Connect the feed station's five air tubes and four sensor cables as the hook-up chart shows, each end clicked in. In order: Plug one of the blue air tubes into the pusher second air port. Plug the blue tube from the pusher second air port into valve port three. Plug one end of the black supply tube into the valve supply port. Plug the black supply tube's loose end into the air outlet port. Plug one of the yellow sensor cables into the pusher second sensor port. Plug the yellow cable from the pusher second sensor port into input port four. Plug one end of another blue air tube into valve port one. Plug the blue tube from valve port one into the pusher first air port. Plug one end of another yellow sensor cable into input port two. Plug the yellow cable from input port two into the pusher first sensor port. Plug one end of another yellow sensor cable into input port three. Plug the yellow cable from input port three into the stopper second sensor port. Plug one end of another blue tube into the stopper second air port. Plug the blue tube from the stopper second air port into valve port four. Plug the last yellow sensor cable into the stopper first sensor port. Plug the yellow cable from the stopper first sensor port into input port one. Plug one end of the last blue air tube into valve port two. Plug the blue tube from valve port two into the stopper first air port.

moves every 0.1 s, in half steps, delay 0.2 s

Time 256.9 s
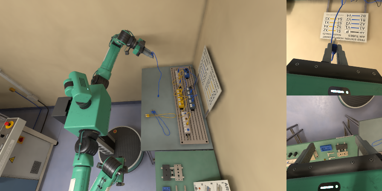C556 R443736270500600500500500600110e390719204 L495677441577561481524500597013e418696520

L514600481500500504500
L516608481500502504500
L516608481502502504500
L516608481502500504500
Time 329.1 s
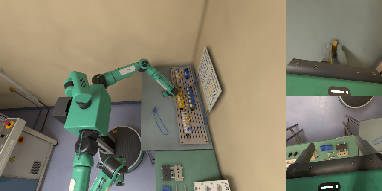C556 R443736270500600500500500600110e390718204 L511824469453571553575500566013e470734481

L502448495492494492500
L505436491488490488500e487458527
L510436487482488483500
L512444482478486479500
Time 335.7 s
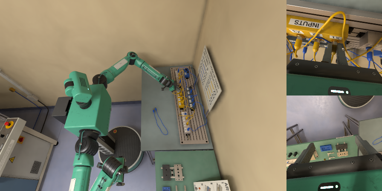C556 R444736270500600500500500600110e390718204 L555808460572569495506501600013e442737510

hold
L496498500500500500500
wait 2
L496498500502498499518
L494496500503498501500
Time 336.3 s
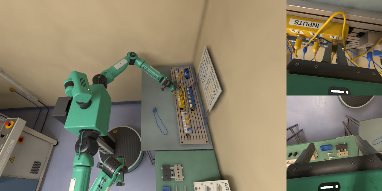C556 R443736270500600500500500600110e390718204 L555808460572569495506501600013e442737510

L485486500
L477472501
L462458503501500502500
L450442504500500506500
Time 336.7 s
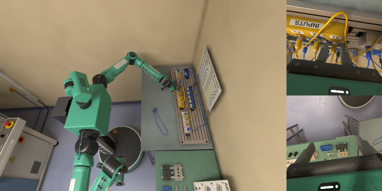C556 R443736270500600500500500600110e390718204 L554807460572569497505500600031e441737510

L438426502501500513500
L435420499501502517500e465448525
L434428493502508525500
L439444484504514531500
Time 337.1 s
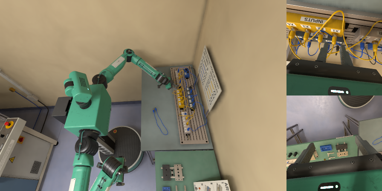C556 R443736270500600500500500600110e390718204 L542794460568574497505500600031e432728517

L449468476504520531500
L458488472504524531500
L465498469506526530500
L467502468506526530500
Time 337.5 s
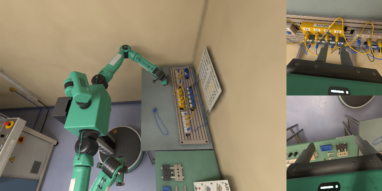C556 R443736270500600500500500600110e390719204 L532784457553584493514499599031e430722518

L465502469508526529500
L465502469510526528500
L466502471511526528500
L468502470513526527500
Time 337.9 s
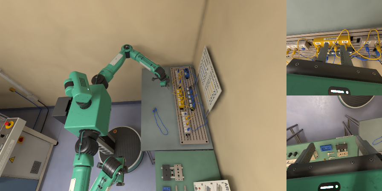C556 R443736270500600500500500600110e390719204 L525785451532594489533500594031e436720515

L467502468515526526500
L465502469515524526500
L466502471516524524500e546486464
L466502471518526523500e547486461
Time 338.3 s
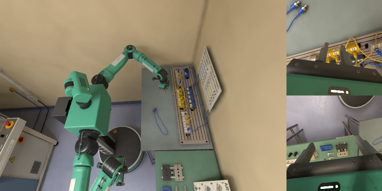C556 R443736270500600500500500600110e390719204 L518785444511599494551500586031e444718510

L466502471518526523500e549488456
L466506471520524522500
L466508471520524522500
L466510471522526521500
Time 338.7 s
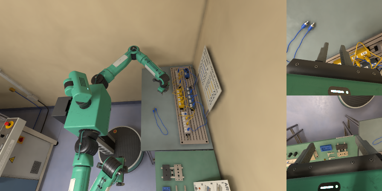C556 R443736270500600500500500600110e390718204 L510786436492599508568500574031e455715500

L466518471523526519500
L465524469522526517500
L465530469524526516500
L468532470524526516500
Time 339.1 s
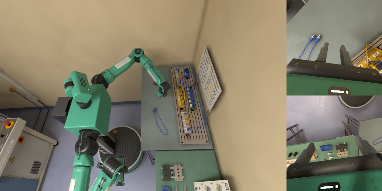C556 R443736270500600500500500600110e390718204 L504789431481595524579500561031e463715492

L466532471526524515500
L466532471527524513500e543512426
Re503500501 L466534471526526511500e542492413
L466534471526526511500e541490405
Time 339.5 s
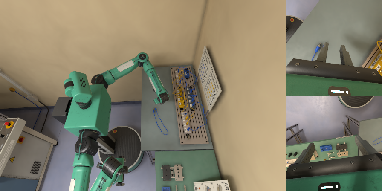C556 R443736270500600500500500600110e390718204 L497796424477586545589500545031e472718479

Re507506501 L467536473527524508500
L471536473525524507500
L475546480519520505500
L479554487514514503500
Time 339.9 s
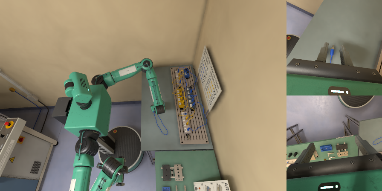C556 R443736270500600500500500600110e390719204 L491803417481574565596500528031e480718460

L488546492509508501500
L494534496504504500500
L497518499
hold
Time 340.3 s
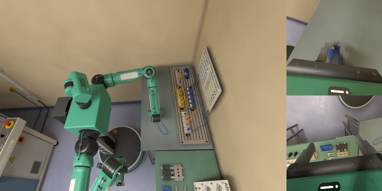C556 R443736270500600500500500600110e390718204 L487814413487565575599500517031e483726448

hold
hold
hold
L496510502500498500496
L495520498500496500494
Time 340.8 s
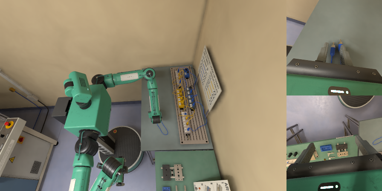C556 R443736270500600500500500600110e390718204 L486816413487564576599500516031e483728447

L495526498
L496524500
L496524502
L498520501
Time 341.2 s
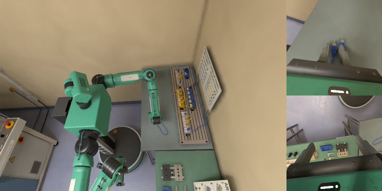C556 R443736270500600500500500600110e390718204 L486820412486564575598500518025e483730446

L498512501
hold
hold
L498498501500500500474
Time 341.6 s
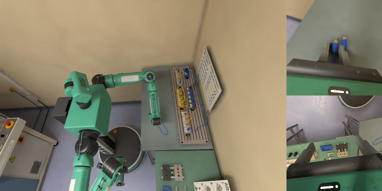C556 R443736270500600500500500600110e390718204 L486824412486564575598500518025e483734445

hold
hold
hold
L497496503
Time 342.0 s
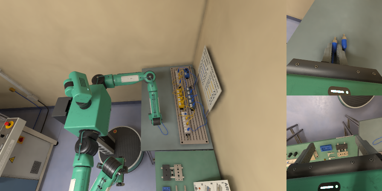C556 R443736270500600500500500600110e390718204 L486824412486564575598500518013e483734445

L499484503497498499500
L503468503495496498500
L510452502490492498500
L518442506486488497500e496456536
L528442506481484495500e491454547
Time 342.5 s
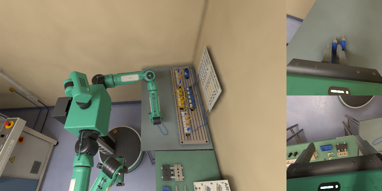C556 R443736270500600500500500600110e390718204 L487820412485566573598500520013e483729449

L535448505475480493500e486462555
L537454506473478492500e482468555
L538456508472476490500
L540458507473476487500
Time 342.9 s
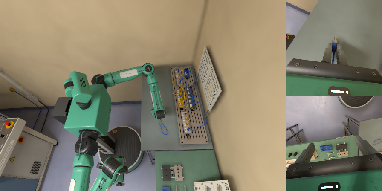C556 R443736270500600500500500600110e390718204 L492809413480576562595500530013e481722457

L539460505473478487500
L544464506475478487500
L546468507474476485500
L551474507475476482500
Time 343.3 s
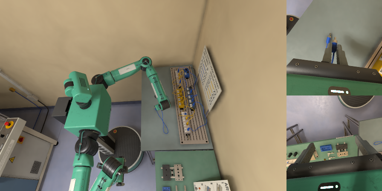C556 R443736270500600500500500600110e390718204 L501801414478588542589500546013e476717469

L556480509475478482500
L558482509477478481500e484500528
L560484508477478481500e485502526
L561484507478478479500e486502523
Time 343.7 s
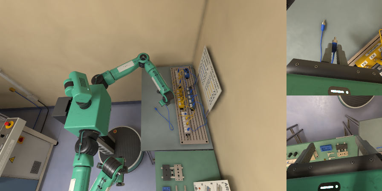C556 R443736270500600500500500600110e390718204 L514794415484597519578500562013e471716479

L560484510478478479500e486506523
L560484510480478478500e487508521
L562484509481478475500e488508518
L561484507481476475500e489504515
